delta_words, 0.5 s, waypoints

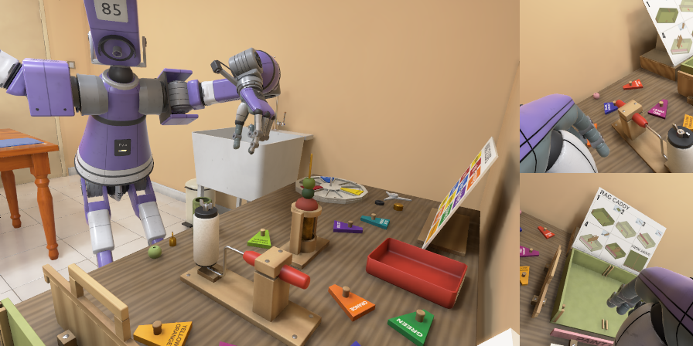R -486 0 479, 0 100 0, 55 0 -83, 96, tips 15 -12 123, 21 106 124, 4 106 125, -13 107 122. L -29 128 669, -23 95 -19, -63 0 78, 26, tips 15 -18 124, 15 -75 125, 7 -43 74, -10 -40 66. Base. Camera 1144, 1 27 96, 100 -5 0

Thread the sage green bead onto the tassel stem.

R right 0 L left 133 down 99 near 29 tipaway 0 close 1t500500500i500500500m500500500r500500500 B500500500
